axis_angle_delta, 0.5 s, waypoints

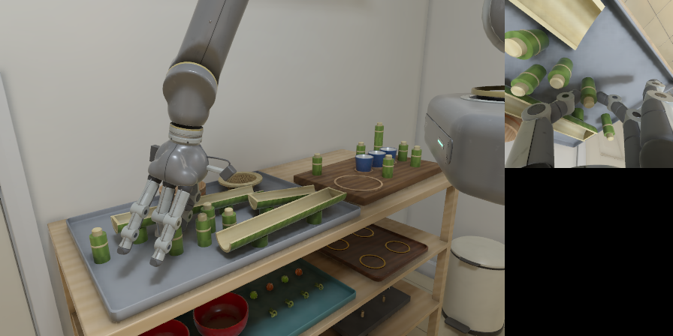R 594 3 61, 21 6 -98, -3 100 5, 24, tips 0 -25 175, 30 106 172, 0 22 177, -30 109 169. Base. Camera 240 514 355, 33 -90 -29, -94 -33 -4

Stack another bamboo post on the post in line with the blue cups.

position: -0.6 -1.3 7.0; gripper: 1.0; thumb: 0.0 1.0 -0.4; index: 0.0 0.2 -0.2; middle: 0.0 -1.5 -0.6; ring: 0.0 -1.0 0.6
base: 0.0 0.0 0.0
